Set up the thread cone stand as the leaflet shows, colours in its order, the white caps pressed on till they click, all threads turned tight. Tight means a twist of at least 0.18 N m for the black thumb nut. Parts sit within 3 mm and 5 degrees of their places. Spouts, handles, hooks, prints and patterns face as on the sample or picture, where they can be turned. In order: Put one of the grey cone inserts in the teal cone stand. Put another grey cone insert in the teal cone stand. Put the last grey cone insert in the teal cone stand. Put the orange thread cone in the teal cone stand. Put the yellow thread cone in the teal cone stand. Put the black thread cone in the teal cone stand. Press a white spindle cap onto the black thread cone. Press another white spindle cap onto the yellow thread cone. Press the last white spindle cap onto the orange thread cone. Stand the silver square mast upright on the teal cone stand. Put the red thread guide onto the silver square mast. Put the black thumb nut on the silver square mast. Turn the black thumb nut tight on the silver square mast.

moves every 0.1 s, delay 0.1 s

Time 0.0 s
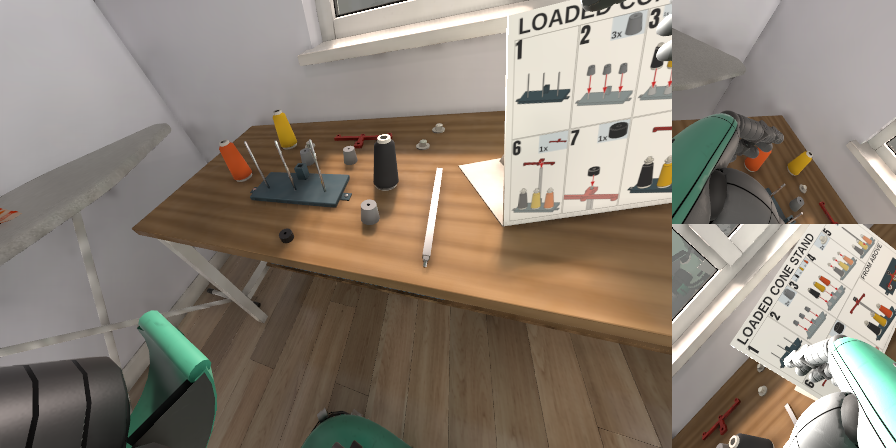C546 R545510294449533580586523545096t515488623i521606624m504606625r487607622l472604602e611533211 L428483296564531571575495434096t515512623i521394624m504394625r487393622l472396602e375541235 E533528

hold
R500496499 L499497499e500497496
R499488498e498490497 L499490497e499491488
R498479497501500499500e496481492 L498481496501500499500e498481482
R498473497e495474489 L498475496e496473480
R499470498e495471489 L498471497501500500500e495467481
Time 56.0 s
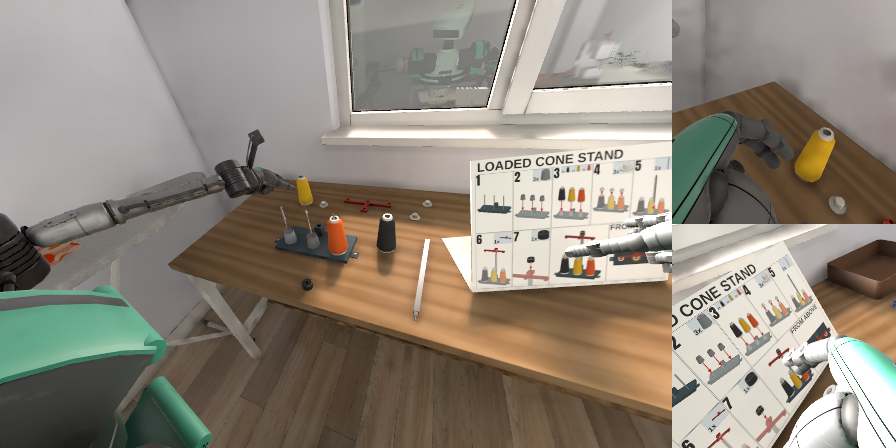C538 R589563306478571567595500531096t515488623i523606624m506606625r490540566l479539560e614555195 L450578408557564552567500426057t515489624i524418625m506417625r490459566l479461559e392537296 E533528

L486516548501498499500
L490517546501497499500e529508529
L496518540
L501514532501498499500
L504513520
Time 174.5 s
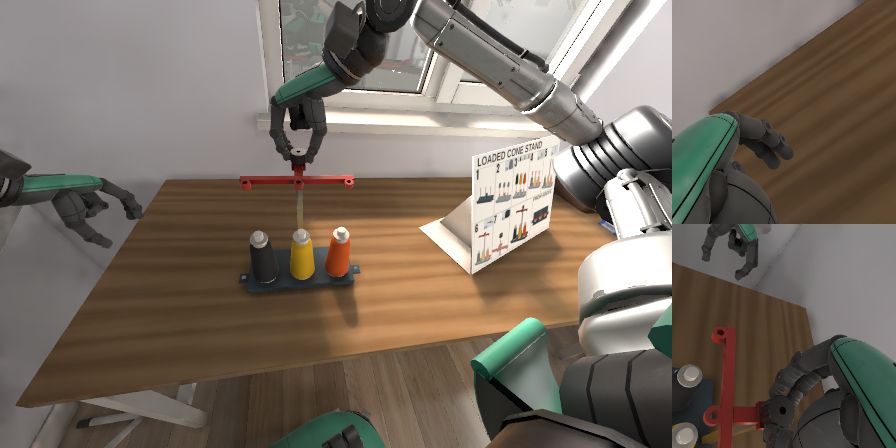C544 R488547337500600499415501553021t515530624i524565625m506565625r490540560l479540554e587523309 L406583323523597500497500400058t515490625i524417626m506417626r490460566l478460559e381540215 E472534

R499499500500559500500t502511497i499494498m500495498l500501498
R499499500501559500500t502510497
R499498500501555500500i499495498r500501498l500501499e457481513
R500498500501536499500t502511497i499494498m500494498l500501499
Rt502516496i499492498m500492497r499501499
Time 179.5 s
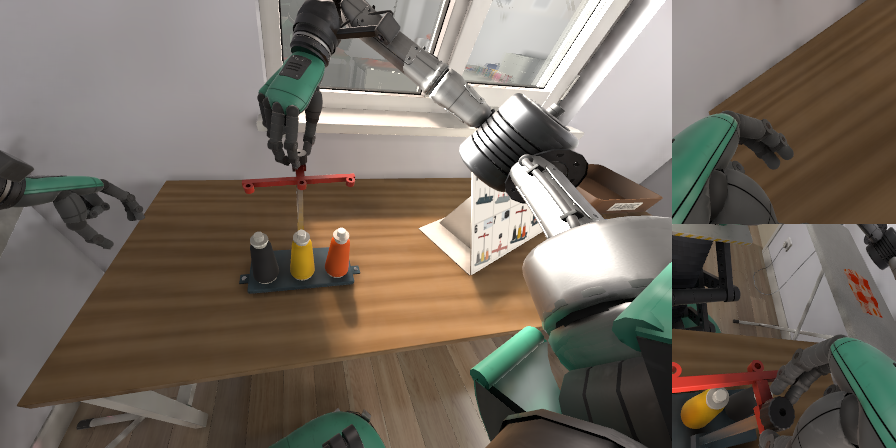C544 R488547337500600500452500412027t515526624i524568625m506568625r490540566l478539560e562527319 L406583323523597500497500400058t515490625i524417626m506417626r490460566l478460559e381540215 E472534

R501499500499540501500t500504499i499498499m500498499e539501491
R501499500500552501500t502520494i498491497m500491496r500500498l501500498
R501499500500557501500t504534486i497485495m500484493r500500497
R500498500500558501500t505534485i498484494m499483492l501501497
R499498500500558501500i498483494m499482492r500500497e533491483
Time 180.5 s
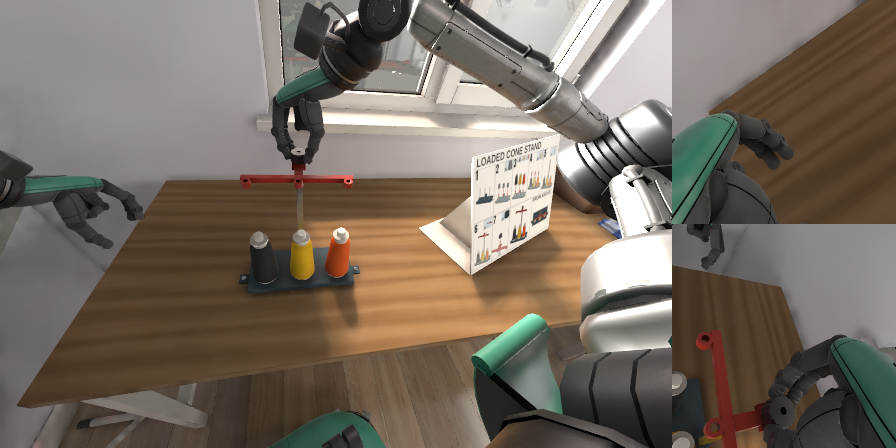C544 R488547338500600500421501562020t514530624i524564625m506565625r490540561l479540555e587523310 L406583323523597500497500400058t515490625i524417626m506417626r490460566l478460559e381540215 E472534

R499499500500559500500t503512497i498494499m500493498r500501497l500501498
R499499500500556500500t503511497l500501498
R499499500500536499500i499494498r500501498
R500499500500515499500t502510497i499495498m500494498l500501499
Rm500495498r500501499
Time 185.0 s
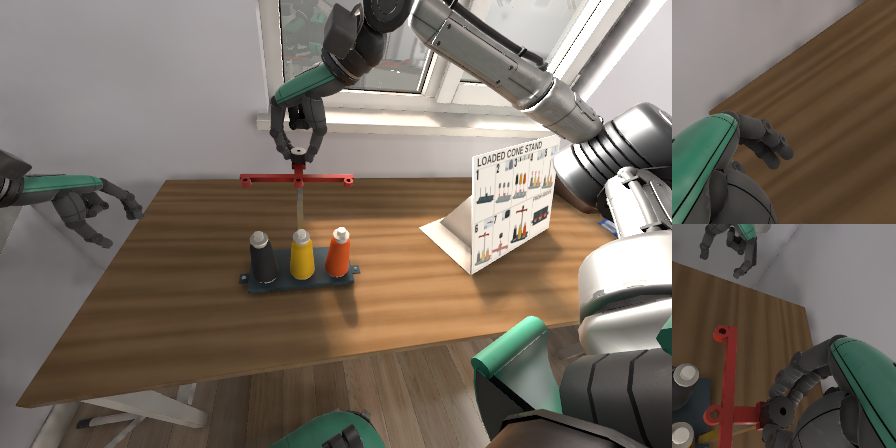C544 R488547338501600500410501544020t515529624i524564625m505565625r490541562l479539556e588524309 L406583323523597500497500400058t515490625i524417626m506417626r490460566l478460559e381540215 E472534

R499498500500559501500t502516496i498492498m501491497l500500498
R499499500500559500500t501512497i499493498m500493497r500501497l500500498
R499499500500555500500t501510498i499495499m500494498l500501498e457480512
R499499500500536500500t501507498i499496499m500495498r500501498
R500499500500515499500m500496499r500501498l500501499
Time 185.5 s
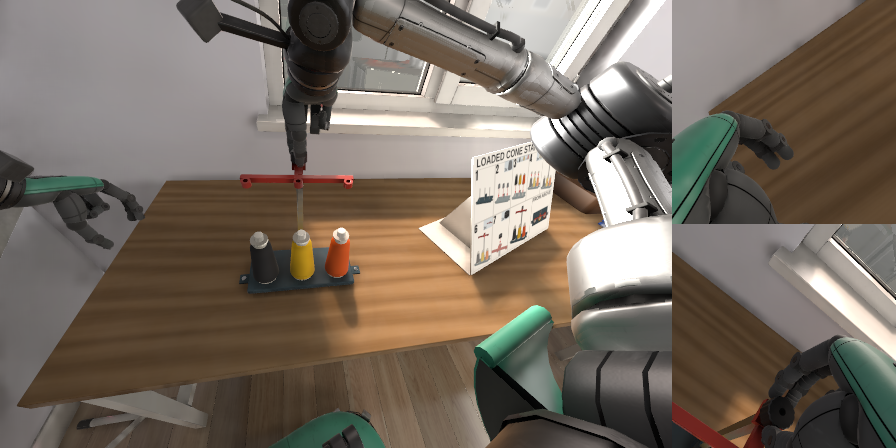C544 R488547338499600500497500600022t515528624i524564626m506565626r490541558l479540552e572515314 L406583323523597500497500400058t515490625i524417626m506417626r490460566l478460559e381540215 E472534

R502499500500503499500t501506499i499497499
Rt502509498i499496499m500495498r500501500l500501500
Rt502512497i499494498m500494497
Rr499501500l500501500
Rt501509498i500496499m500496498
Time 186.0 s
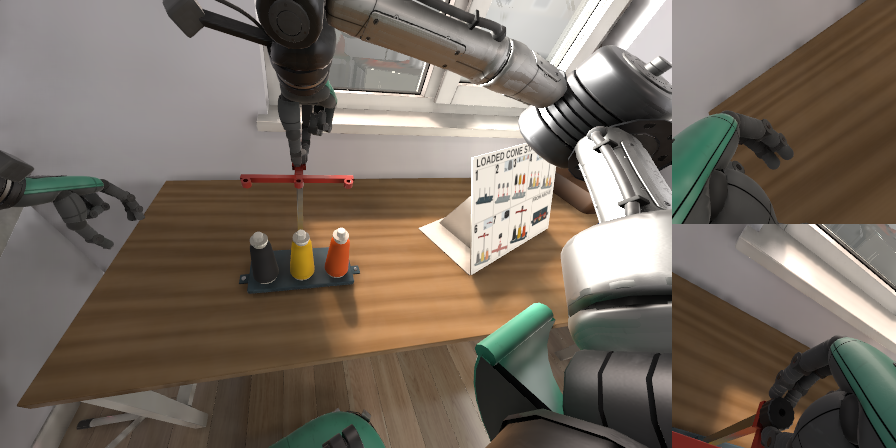C544 R488547338500600500503500600022t515527624i523564625m506565625r490542557l478542552e571514315 L406583323523597500497500400058t515490625i524417626m506417626r490460566l478460559e381540215 E472534

R500499499500498500500t500503500i500499500m500499500r500500499
R500499499500495500500t500499500i500501500m500501500r501499500l500499500
R500499500500486500500t500498500i499502500m500501500
R500499500500475500500t500498500i499502500m500502500
R501500500500460500500t500498500i500503500m500503500
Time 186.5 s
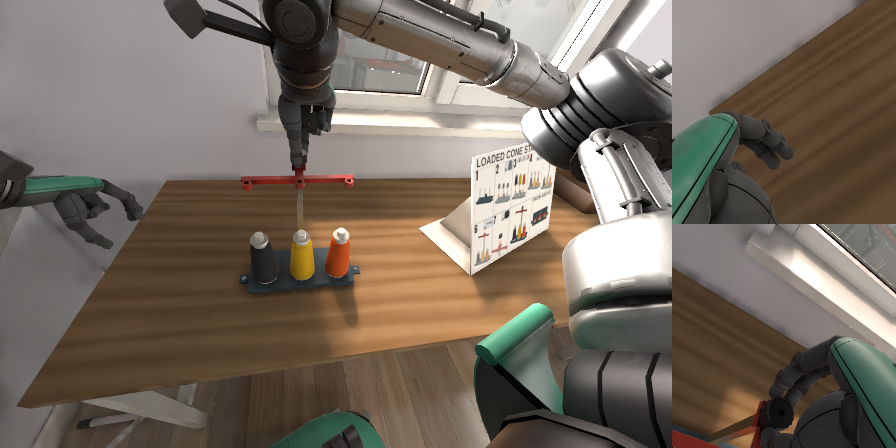C544 R488547338500600500490500599026t515525624i523566626m506566626r491542557l478541551e576516314 L406583323523597500497500400058t515490625i524417626m506417626r490460566l478460559e381540215 E472534

R501500500500449499500t500495500i500506500m500506500r500500501l501500501e535514489
R501500500501443500500t500496500r500498503l501498503
R501499500500442500500t500498500i500503500r499499506l501499505
R501500500500441500500r499499504l500499503
R500500500500441501500r500500503l500500502
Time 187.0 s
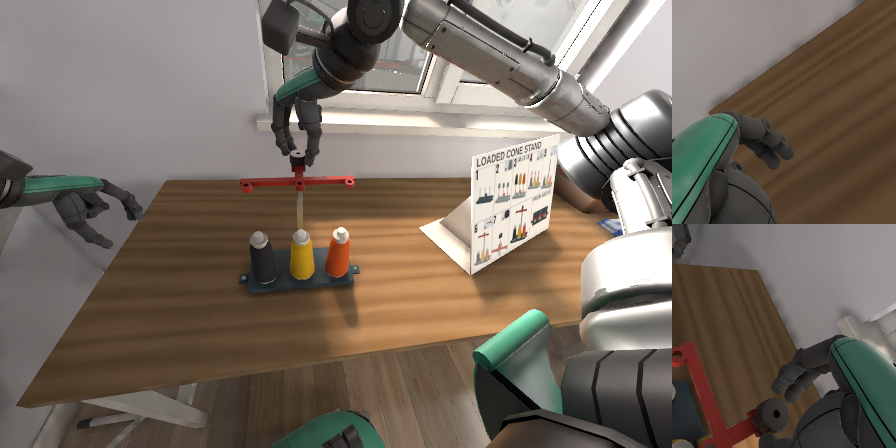C544 R488547338501600500420501560036t515521624i523572626m506572626r491540560l479540554e587522310 L406583323523597500497500400058t515490625i524417626m506417626r490460566l478460559e381540215 E472534

R500500500500442501500r500500502l500500502e486509509
R500500500500442500500r500500502
R500500499500441500500r500500502e465502516
R500501499500441500500r500500502l500500502
R500500499500442500500r500500502
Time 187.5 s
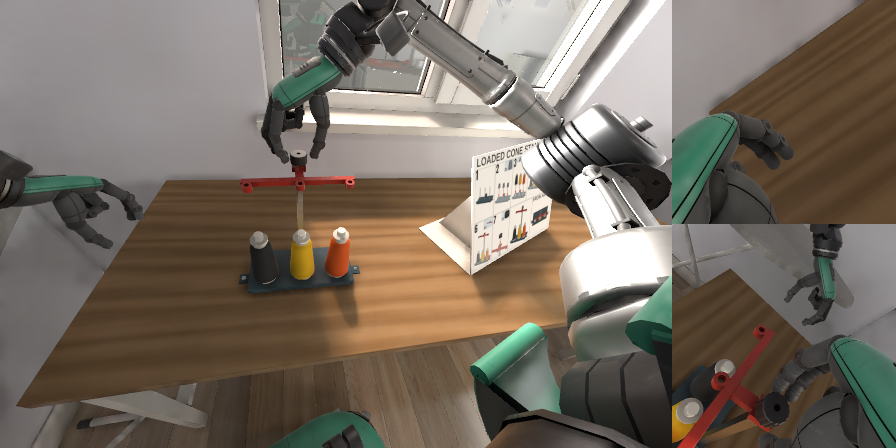C544 R488547338500600500407500462036t515521624i523572626m506572626r490540564l478540557e578527315 L406583323523597500497500400058t515490625i524417626m506417626r490460566l478460559e381540215 E472534

R500501499500445499500
R500500499500464499500l501500501
R500499499501485499500
Re499495500
hold
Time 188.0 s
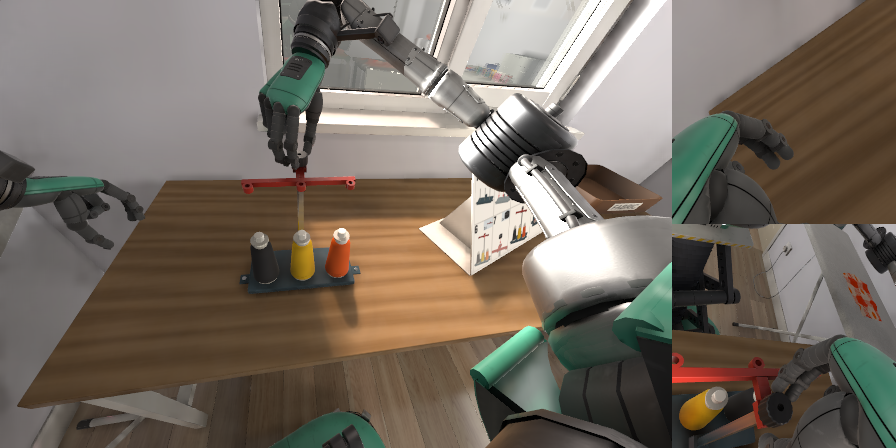C544 R488547338499600500457499410036t515521624i523572626m506572626r490540566l479539560e560526319 L406583323523597500497500400058t515490625i524417626m506417626r490460566l478460559e382541215 E472534

hold
R500500500500502500500t500503500i500496500m500496500
R500500500500506500500t500505500i500494500m500494500
R500500500500515500500t500505500i500494500
R500499500500526500500t500505500i500495500m500495500
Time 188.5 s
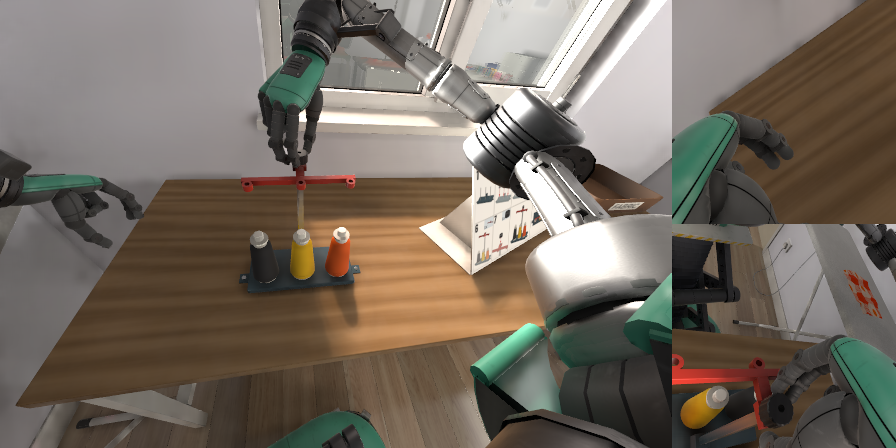C544 R488546338500600500452500413028t515525624i523568626m506568626r490540566l479539560e563526319 L406583323523597500497500400058t515490625i524417626m506417626r490460566l478460559e381540215 E472534

R501499500500540500500t500501500i500498500m500499500
R501499500500551501500t502513496i499493498m500493497r500500499l500500499e545500487
R501499500500557501500t503525491i498488496m499488494r500500497l500500497
R500499500500558501500t504526490i498487495m499487494
R500499500500558501500t503524492m499487495r500500497e533494483
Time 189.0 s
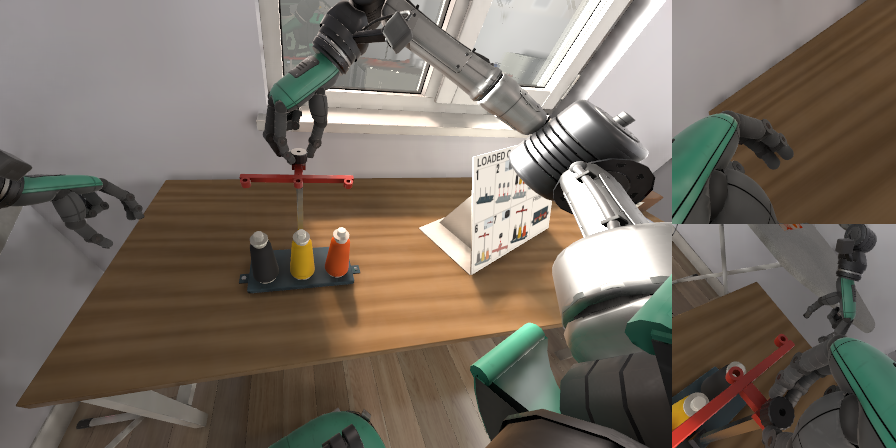C544 R488547338501600500403501474021t514529624i523564625m506565625r490540564l479540558e582526313 L406583323523597500497500400058t515490625i524417626m506417626r490460566l478460559e381540215 E472534

R500498499500558502500t503522492i499487496r500500497l501501498
R500498499500558502500t503522493i499488497m500488496l501501498
R499499499499559501500t503520494i498490497m500489496r500500497l501501498
R499499499499559501500t503517495i498491497m500491497r500500497l500500498e485483506
R498499499500559500500t502513497i498493498m500493498l500500498
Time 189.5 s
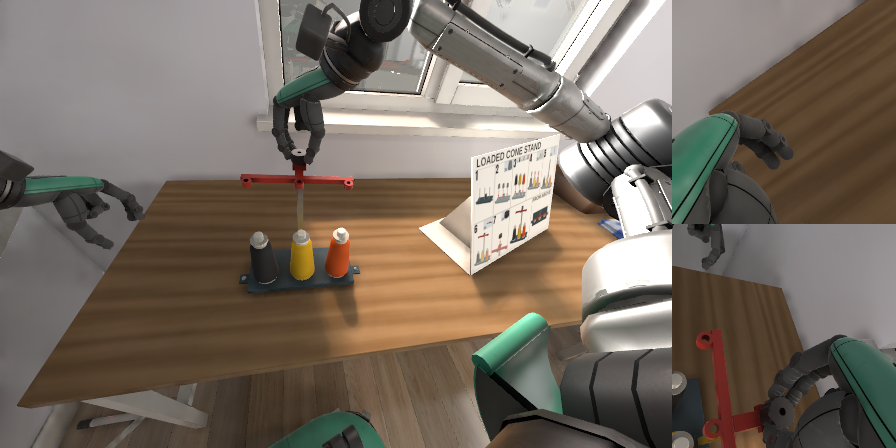C544 R488547338500600500421501562020t514529624i524564625m506565625r490540561l479540555e587523309 L406583323523597500497500400058t515490625i524417626m506417626r490460566l478460559e381541215 E472534

R499499500500559500500t502510497i499494498m500494498r500501497l500500498
R499499500500555500500t502509498i499495499m500495498l500501498e459480512
R500499500500536500500t502508498i499496499
R500499500500515499500t502509498i499495499r499501499l500501499
R501499500t502510498
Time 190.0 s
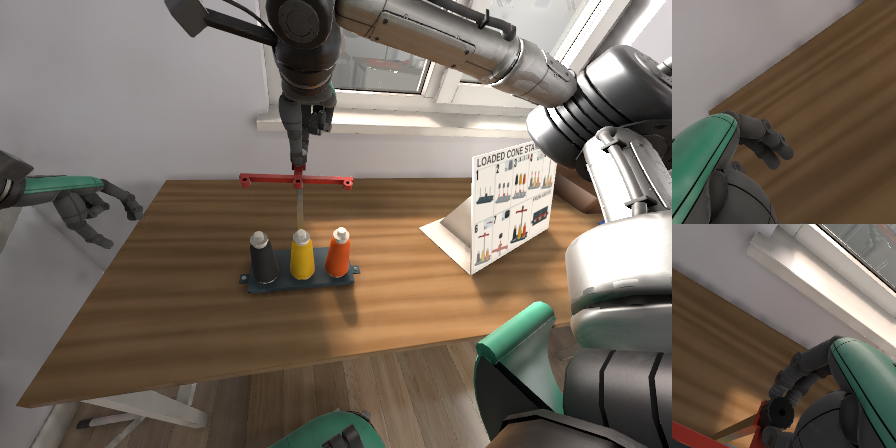C544 R488547338499600500502500600022t514528624i524564625m506565625r490541557l478541552e572513314 L406583323523597499497500400058t515490625i524417626m506417626r490460566l478460559e382540215 E472534

Rt502511498m500494498r499502499
hold
hold
R500499499500498500500t501505499i500497499m500497499
R500499499500495500500t500500499i500499500m499500500r500499500
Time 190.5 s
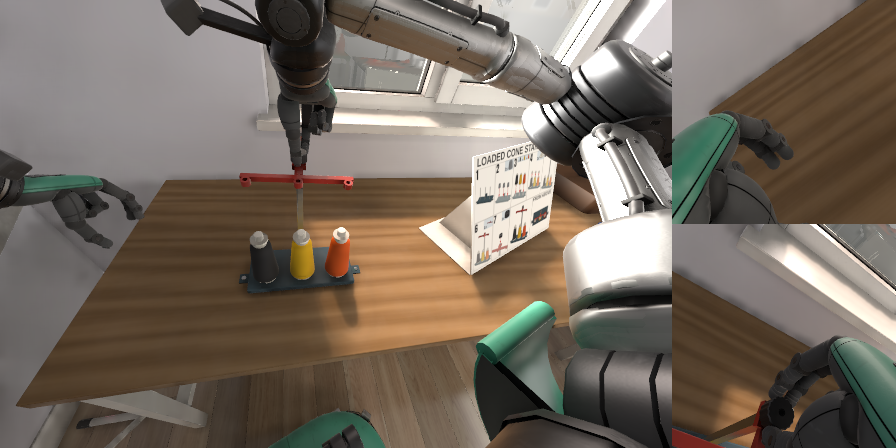C544 R488547338500600500503500600022t514528624i524564626m507565625r490543556l478542551e572513314 L406583323523597500497500400058t515490625i524417626m506417626r490460566l478460559e381540215 E472534

R501499500500486500500t500499500i500501500m500501500
R501499500500475500500t500499500i500502500m500502500
R501499500500460500500t500498500i500503500m500502500
R501500500500449499500t500498500i500503500m500503500e535517489
R501500500501443500500t500495500i500506500m500505500r500499504l501498502
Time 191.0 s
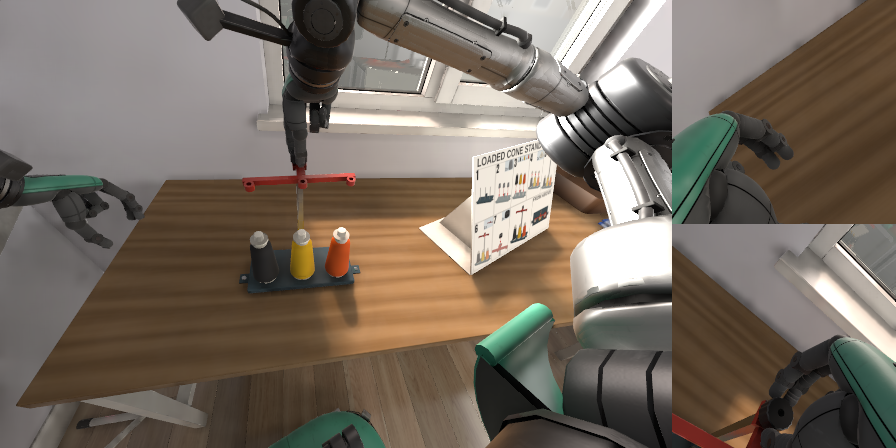C544 R488546338500600499460501592027t514525624i524567626m506567626r490542556l478542551e583519311 L406583323523597500497500400058t515490625i524417626m506417626r490460566l478460559e381540215 E472534

R500499500501442500500t500497500r500499503l501498503
R500500500500442500500r500499507l501498506e509512497
R500500500500441500500
R501500500500441501500
R501501499499442500500t501500500r500500502l500500502
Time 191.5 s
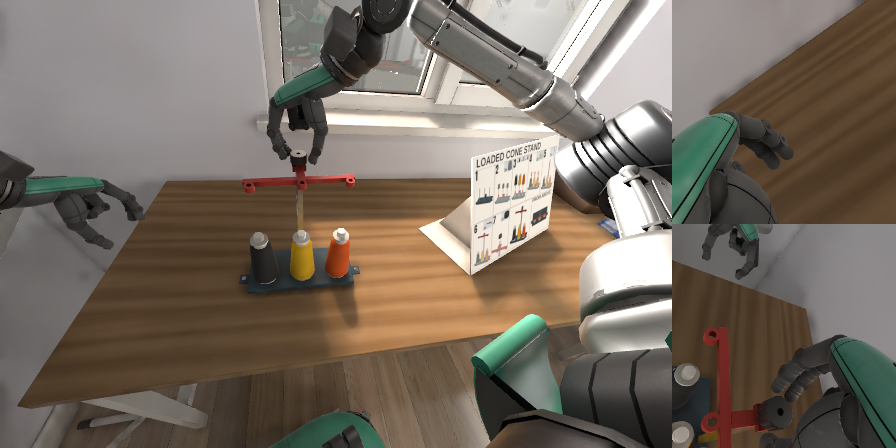C544 R488547338501600501401501513036t514522624i524572626m506572626r490540563l479539557e585526311 L406583323523597500497500400058t515490625i524417626m506417626r490460566l478460559e381541215 E472534

R500500499500442500500r500500502l500500502e465504517
R500500499500441500500r500500502
R500500499500441500500e452497515
R500500499500445499500
R500499499500464499500
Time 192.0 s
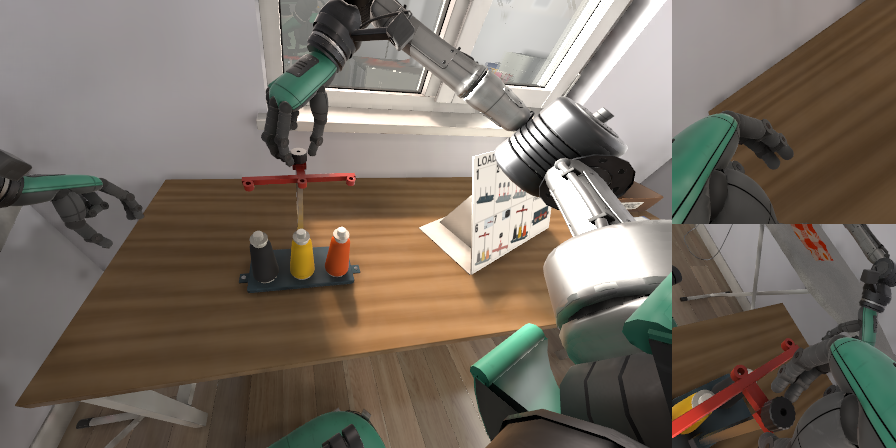C544 R489547337499600500438499422036t515522624i524572626m506572626r490540566l479539559e564526318 L406583323523597500497500400058t515490625i524417626m506417626r490460566l478460559e381540215 E472534

R500500499500485499500
hold
hold
hold
hold
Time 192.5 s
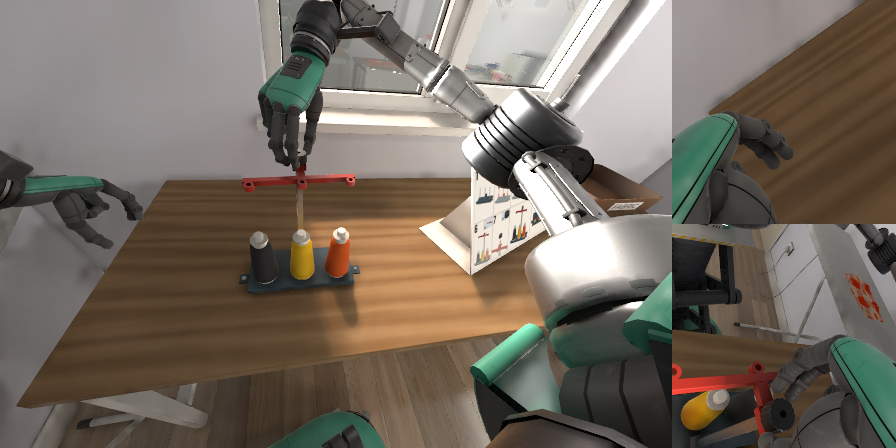C544 R489547337500600499457499410036t515522624i524572626m506572626r490540566l479539559e560526319 L406583323523597500497500400058t515490625i524417626m506417626r490460566l478460559e381540215 E472534

R499500500
R499500501
hold
hold
R500499500
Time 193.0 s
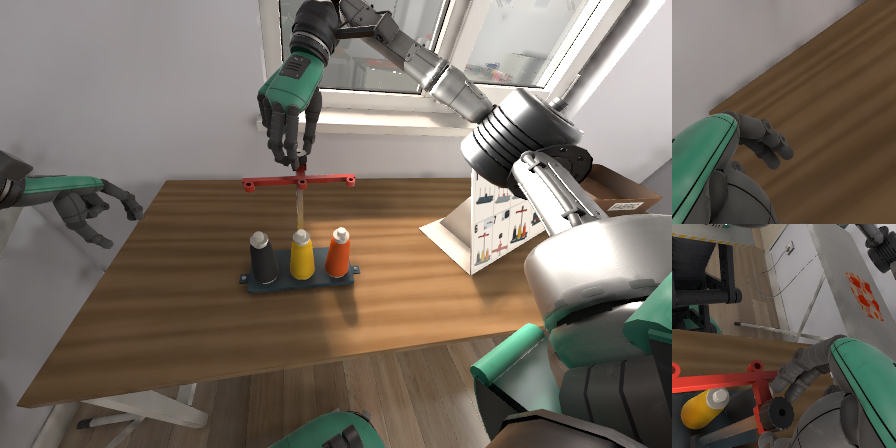C544 R488547338500600500456500410036t515522624i524572626m506572626r490540566l479539559e560526319 L406583323523597500497500400058t515490625i524417626m506417626r490460566l478460559e381540215 E472534

hold
Rt500503500i500496500m500496500
R500500500500502500500t500505500i500494500m500494500
R500500500500506500500i500494500m500494500
R500499500500515500500t500504500i500495499m500495499
R500499500500525500500t500499500i500498499m500499499
R501499500500539501500t501512497i499493498m500493497r500500499l500500499e538500491
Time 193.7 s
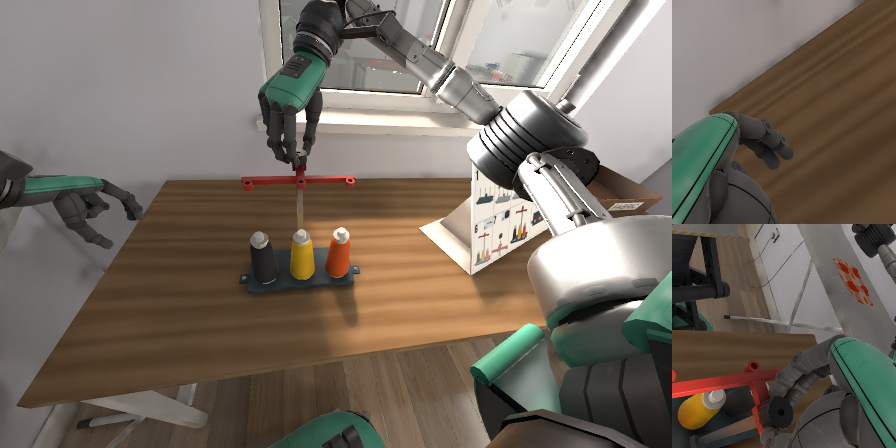C544 R488547338500600500439500420025t515526625i524566625m506566625r490540566l479539559e565526319 L406583323523597500497500400058t515490625i524417626m506417626r490460566l478460559e381540215 E472534

R501499500500551501500t502525492i498488497m499488496r500500497l501500497
R501499500500557501500t504533487i497484495m499485494
R500499500500559501500t504530488r500500497
R500499500500559501500t505527490i498485495r500500497l501500498e533492483
R500499500500558501500t504523492i498487496m500488495l500500498
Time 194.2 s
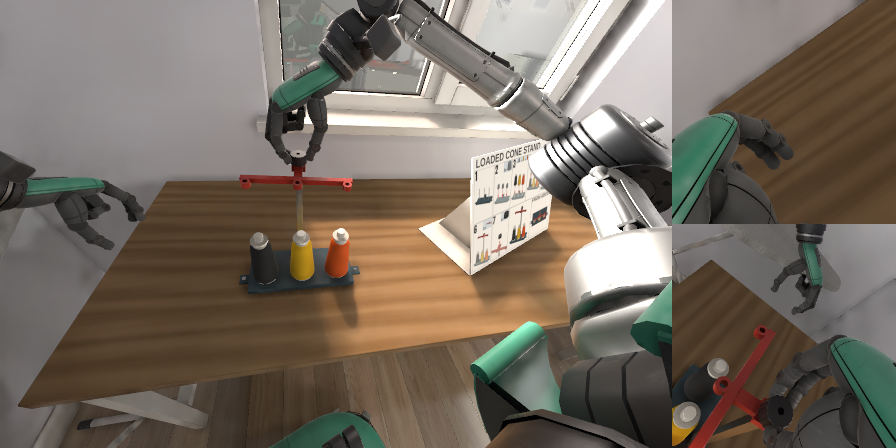C544 R488547338501600500400501495020t514529624i524565625m506564625r490540562l479539557e582526313 L406583323523597500497500400058t515490625i524417626m506417626r490460566l478460559e381541215 E472534

R500498499500558501500t504519494i498489497m500490496r500500497l500500498
R499498499500558501500t503515496i498491498m500492498l500500498
R499499500500559501500t503512497i499492498m500494498r500501497l500501498
R499499500500559501500t502510497i499493498m500495498l500501498e474480509
R498499500500559500500t502508498i499495498m500496498r500501498
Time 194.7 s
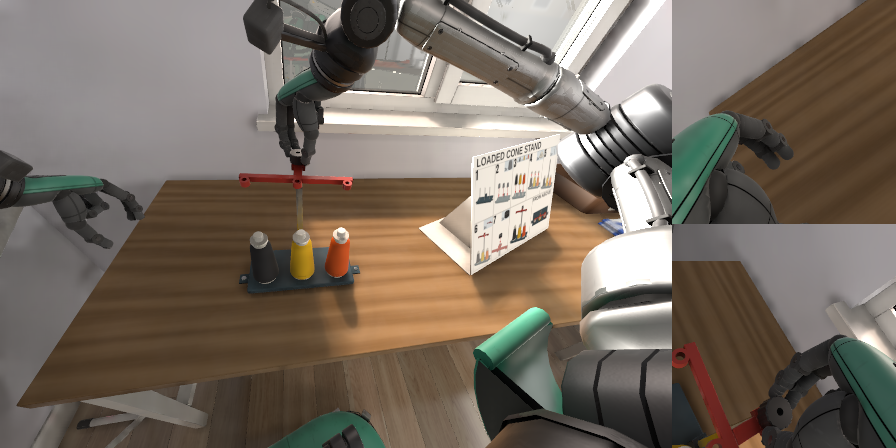C544 R488547338499600500453500588022t515528624i524565626m506564625r490541558l478540553e583518311 L406583323523597500497500400058t515490625i524417626m506417626r490460566l478460559e381540215 E472534

R499499500500555500500t502506499i499496499m500497499r500501499l500501499
R499499500500536500500t502509498m500496499r500502499
R500498500500515499500t503513497i499494499m500494498
Rt503512497m500495498l500501499
Rt502509498i499495499m500496498
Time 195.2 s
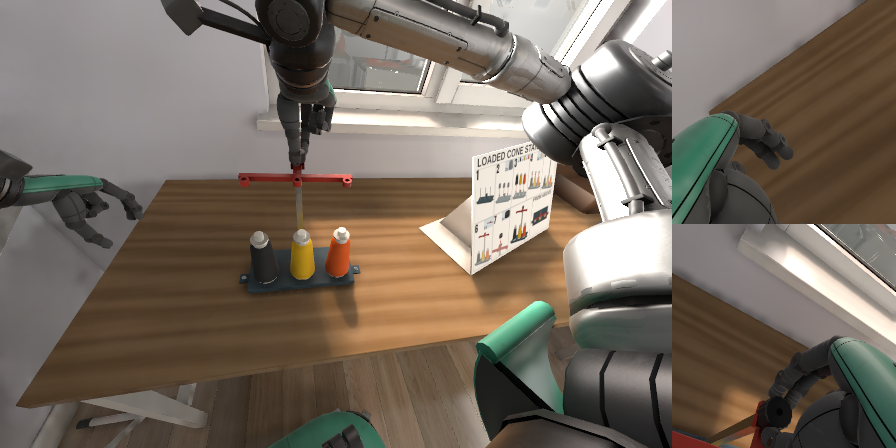C544 R488547338500600500503500600022t515527624i524565626m506564625r490543557l478541552e572513314 L406583323523597500497500400058t515490625i524417626m506417626r490460566l478460559e381540215 E472534

Rt502508498
Rt502507499i499496499
Rm500497499l501500501
R500499499
Rr500499501l501499501
Rt502506499
Ri500497499r500499501l500499501
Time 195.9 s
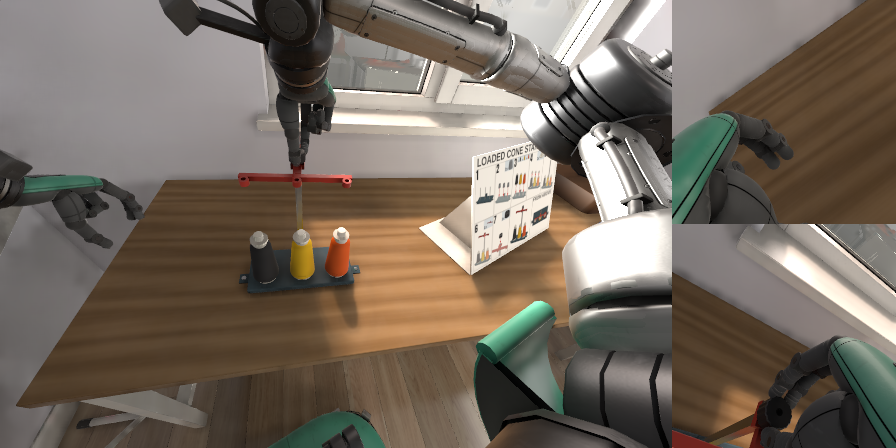C544 R488546338500600500503500600023t515527625i524565626m506564625r490542558l479541552e571513314 L406583323523597500497500400058t515490625i524417626m506417626r490460566l478460559e381540215 E472534

Rt502505499r500500501l500500501
R500499500500499500500t501503499i500498499m500499499
R500499500500497500500t499500500i499500500m499500500r500500499l500500499
R500499500500491500500t500499500i499501500m500501500r500500499l500500499
R500499499500481500500t500498500i500502500m500502500e518503495
R500499499500467500500t500498500i500502500m501503500
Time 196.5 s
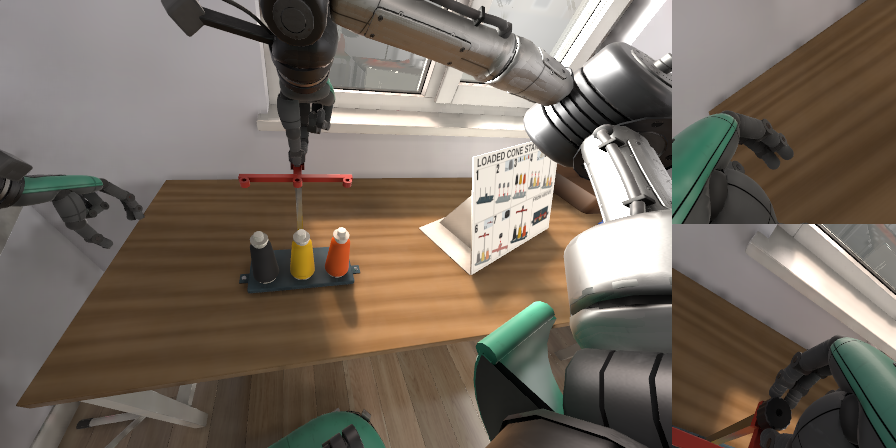C544 R488546338500600500494500600026t515525625i524566626m506565625r490542557l478541552e572514314 L406583323523597500497500400058t515490625i524417626m506417626r490460566l478460559e381540215 E472534

R501499500500454500500t500497500i500503500m500503500
R501500500500445500500t500496500i500506500m500506500r500500502l501499502
R501500500500442500500t500497500r500500504l501498503e527517490
R501500500500442500500t500499500i500503500r500499503l501499505
R501500500500442500500
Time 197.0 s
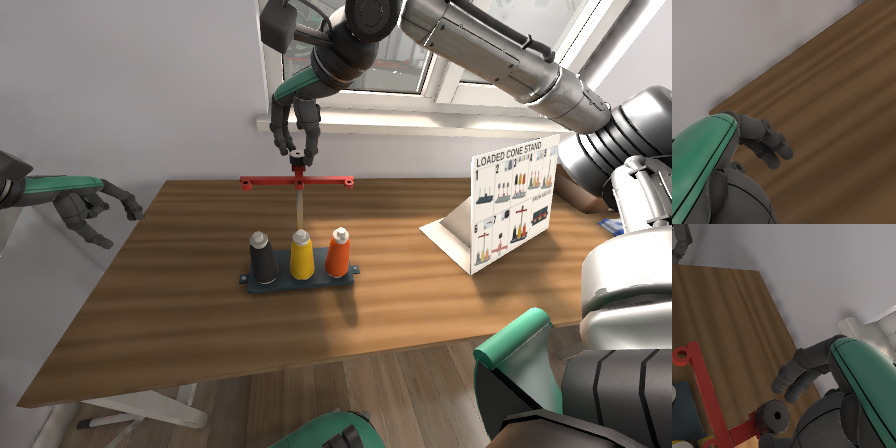C544 R488547338501600500414501552037t515521625i524573626m506572625r490542561l479539555e587522309 L406583323523597500497500400058t515490625i524417626m506417626r490460566l478460559e381540215 E472534

R501501500500442500500r499500502l500499503
R500501500500441501500r499500502l500500502e480508512
R500501500500441501500l500500502
R500500499500441500500r500500502
R500500499500442499500r500500502e452499517
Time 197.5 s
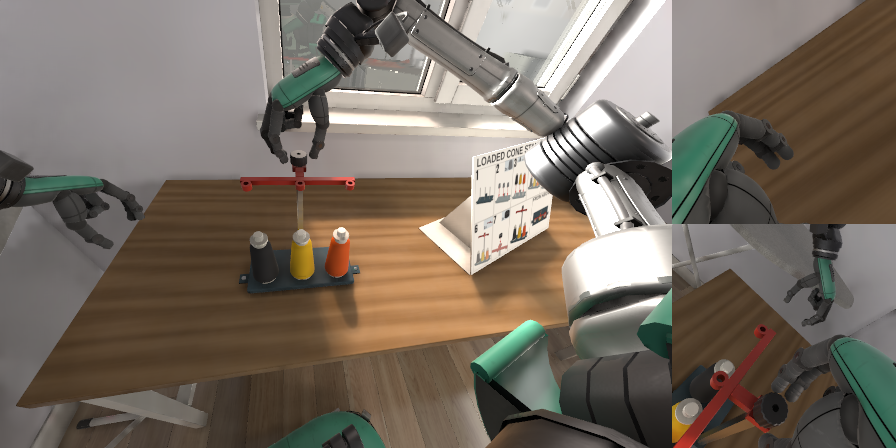C544 R488547338500600500412500453036t515521625i524573626m506572625r490541563l479539559e576526315 L406583323523597500497500400058t515490625i524417626m506417626r490460566l478460559e381540215 E472534

R500500499500442499500
R500500499500454499500
R500500499500475499500r500499501
hold
Rr500499501
